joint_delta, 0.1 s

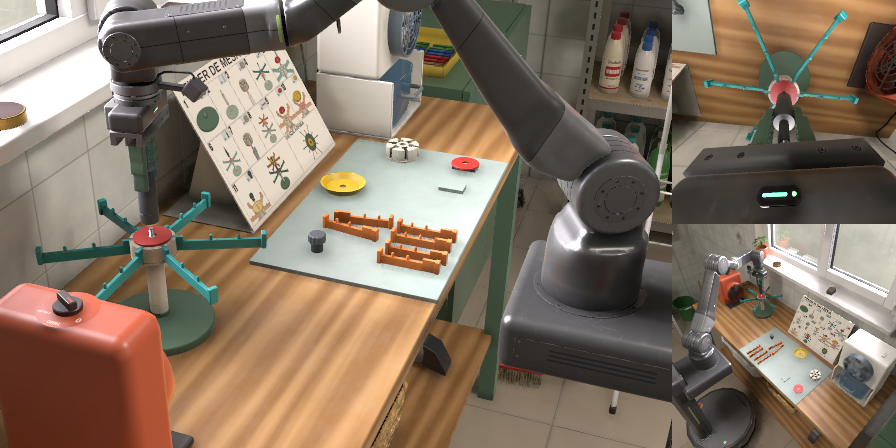R joints -25 51 46 0 83 -166, 684 215 259, 1 0 -100, -19 98 0, 27. Torso joints 537. Base. Camera 2 1255 859, 31 -82 -49, -94 -35 1

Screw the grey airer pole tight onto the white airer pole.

R499499505500495501473 B500500500
